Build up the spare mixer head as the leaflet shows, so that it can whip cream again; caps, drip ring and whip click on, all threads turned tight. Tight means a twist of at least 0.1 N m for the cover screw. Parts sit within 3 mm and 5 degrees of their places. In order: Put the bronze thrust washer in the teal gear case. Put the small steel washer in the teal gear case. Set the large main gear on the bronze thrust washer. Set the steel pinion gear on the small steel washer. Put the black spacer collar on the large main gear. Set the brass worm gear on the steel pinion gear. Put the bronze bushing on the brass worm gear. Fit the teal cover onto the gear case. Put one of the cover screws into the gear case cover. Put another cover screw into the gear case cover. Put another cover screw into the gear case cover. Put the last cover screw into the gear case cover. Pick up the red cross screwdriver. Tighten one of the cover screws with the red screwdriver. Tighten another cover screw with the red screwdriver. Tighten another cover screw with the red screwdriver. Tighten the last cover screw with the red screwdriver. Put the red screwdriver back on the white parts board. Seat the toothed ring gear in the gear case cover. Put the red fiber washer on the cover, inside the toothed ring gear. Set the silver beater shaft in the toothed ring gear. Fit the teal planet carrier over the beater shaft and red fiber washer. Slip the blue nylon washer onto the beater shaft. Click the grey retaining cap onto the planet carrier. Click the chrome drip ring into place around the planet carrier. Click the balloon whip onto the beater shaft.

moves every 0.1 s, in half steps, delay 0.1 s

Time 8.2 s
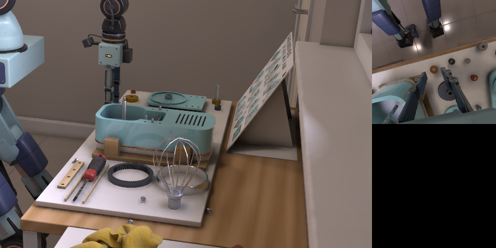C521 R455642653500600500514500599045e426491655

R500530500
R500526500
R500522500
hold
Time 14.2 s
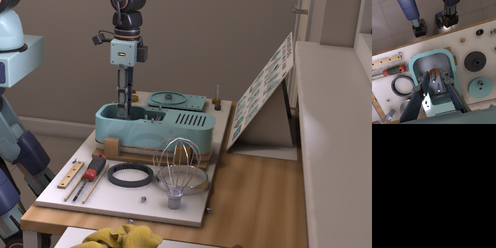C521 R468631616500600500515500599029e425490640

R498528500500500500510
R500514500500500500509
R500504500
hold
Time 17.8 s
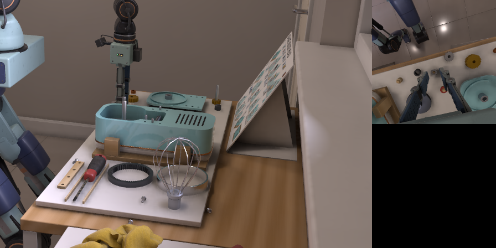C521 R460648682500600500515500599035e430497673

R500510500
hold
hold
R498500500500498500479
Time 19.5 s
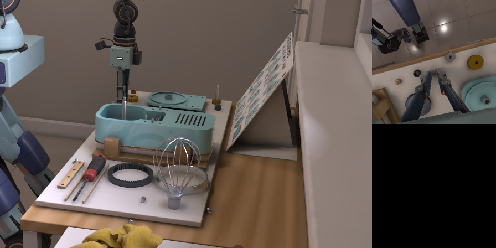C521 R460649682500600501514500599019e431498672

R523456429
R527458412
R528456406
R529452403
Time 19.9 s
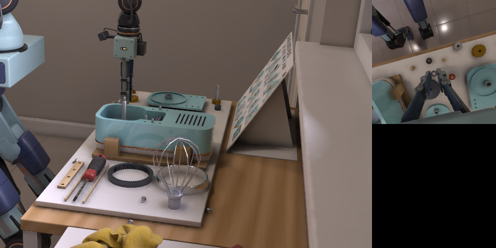C521 R465639669500600501514499599019e426491662

R529454403
R530454405e482488465
R531456403e487492468
R531468401e500500465
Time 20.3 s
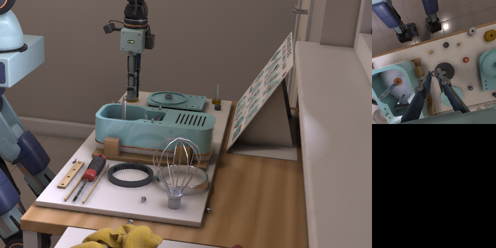C521 R471628647500600501514499599019e421488651

R532484398500500500500e514508464
R532496398
R528504406
R522508425
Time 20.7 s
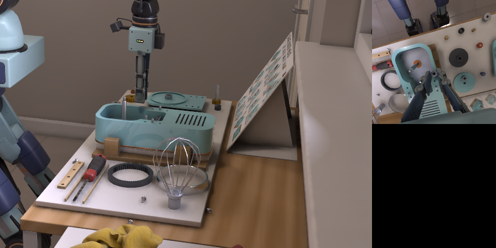C521 R478624625500600501514499599019e424489643

R516508451
R507504476
hold
hold
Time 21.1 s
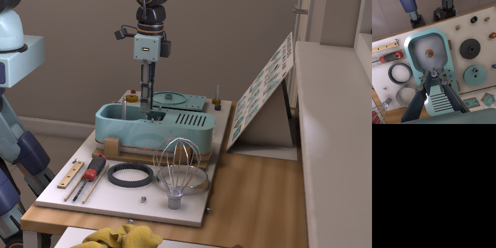C521 R482625613500600501514499599019e428492637

R500500502
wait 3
R500500502
hold
hold
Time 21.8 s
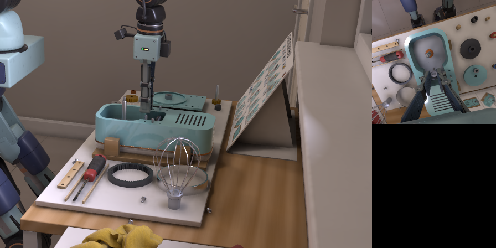C521 R482625614500600500514500599019e428492638

hold
R500502500
R500508500
R500512500
R500512498
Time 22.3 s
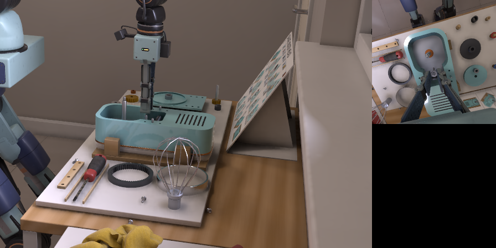C521 R482626614500600500514500599019e428492638

R500510498
R500510500
R500510500
R500508500
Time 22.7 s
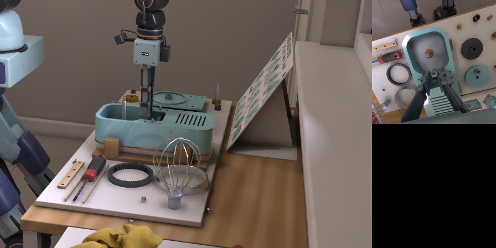C521 R482628614500600500514500599019e430493637

hold
hold
R500502500
R500516500
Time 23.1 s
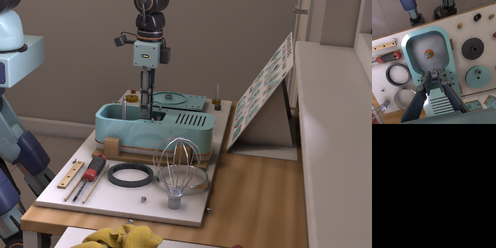C521 R482629613500600500514500599019e430494637

R500530500
R502532500
R500526500498500498510
R500516502500500498505
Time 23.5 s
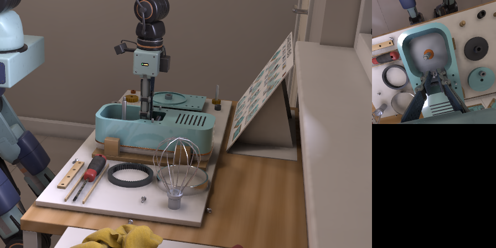C521 R482635613500600500514500599019e434496636

hold
hold
R500496500
R500478500
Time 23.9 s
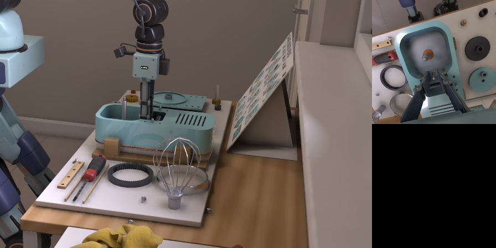C521 R482636614500600500514500599024e435497635

R500460502
R500446518
R501446539500500500518
R500460566
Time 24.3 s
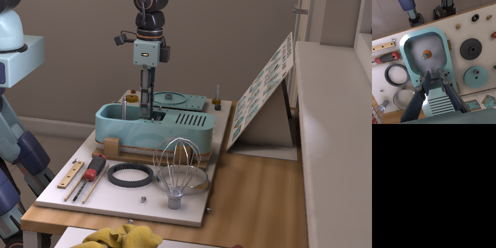C521 R482627616501600500514500599024e430493638

R501482586
R501496596
R502504598500500502500
R501526588
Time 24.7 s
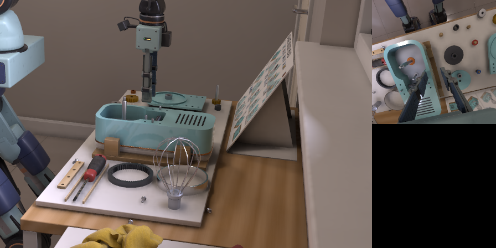C521 R482623635501600500514500599042e424489646

R501550578
R499560570
R500558562
R500544545
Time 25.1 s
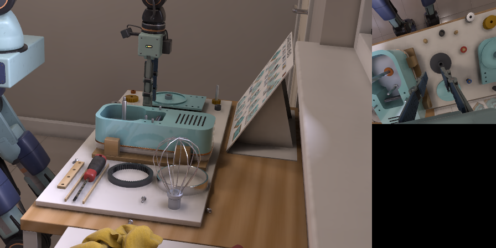C521 R482634652500600500514500599042e430493654

R501530531
R502514516
hold
hold
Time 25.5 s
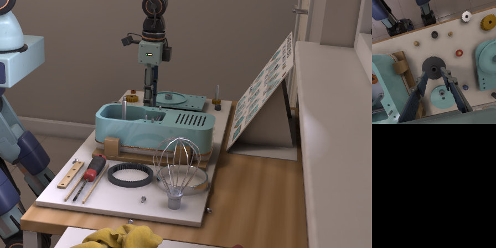C521 R482639658500600500514500599042e435497657

hold
hold
R498516500
R498530500
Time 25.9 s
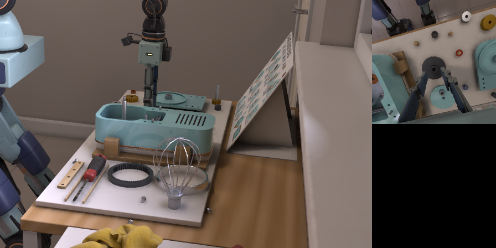C521 R482639658500600501514499599042e434497657

R500534500
R500530500
R500526502
R500522502
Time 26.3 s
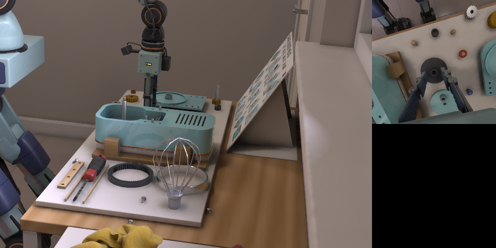C521 R482647658500600501514499599042e439501657

R500512500
hold
hold
R500500500500500500478
hold
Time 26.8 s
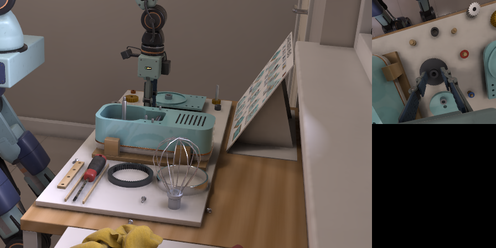C521 R482649658500600501514499599042e441503657

hold
hold
hold
hold
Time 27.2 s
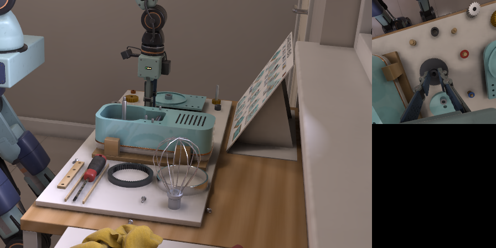C521 R482649658500600501514499599025e441503657

R500500500500500500494
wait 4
R499478496
R496456493
R493432477
R487418462
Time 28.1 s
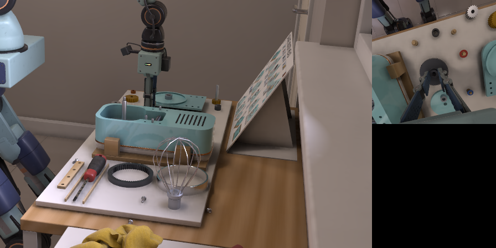C521 R482645657500600501514499599025e438500657

R485408452
R484408448
R481412443
R477418433
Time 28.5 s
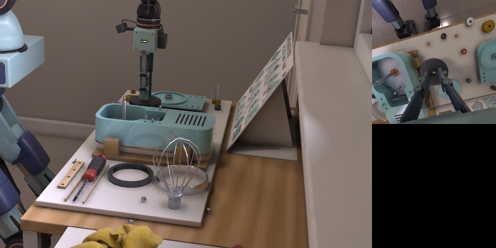C521 R479626647500600501514499599025e424489651

R473430426
R473440418
R470466412
R470490414
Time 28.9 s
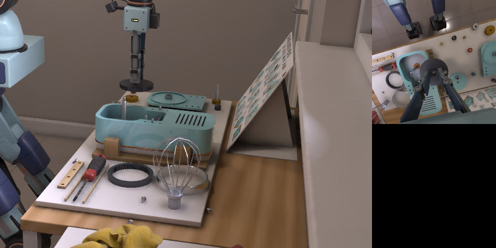C521 R473611631500600501514499599025e410483646

R477504433
R486504454
R491502477
R496500493
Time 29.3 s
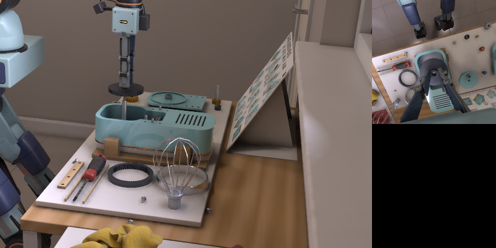C521 R468610616500600501514499599025e409482641

hold
hold
R500500500
R500504500
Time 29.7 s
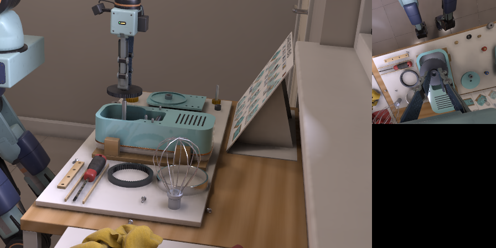C521 R467611615500600500514500599025e409482641

R500508500
R500508500
R500506500
R500506500
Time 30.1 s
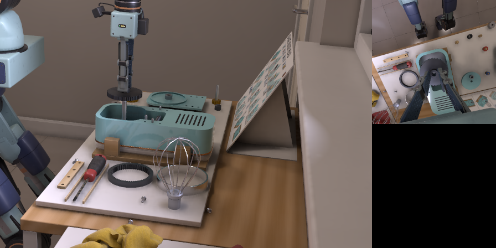C521 R468613615500600500514500599025e410483641

R500508500
R500508500
R500506500
R500506500
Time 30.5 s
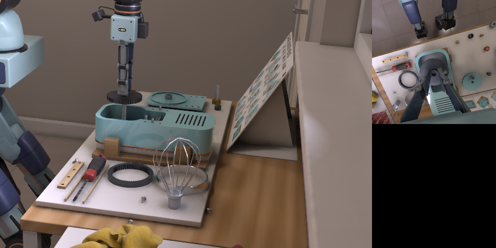C521 R468615615500600500514500599025e412484641

R500506500
R500506500
R500506500
R500506500
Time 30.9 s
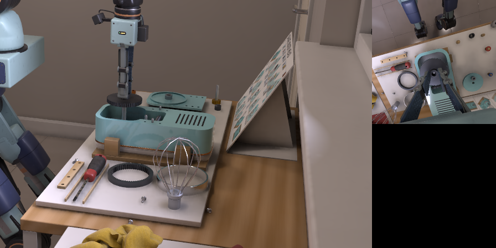C521 R468617615500600500514500599025e413484640

hold
hold
R500516500
R500536500
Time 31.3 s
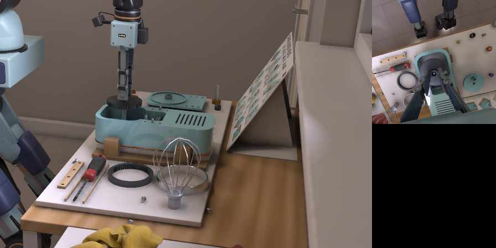C521 R468618615500600500514500599025e414485640

R500546500
R500544500e538520497
R500542500
R500538500500500500510
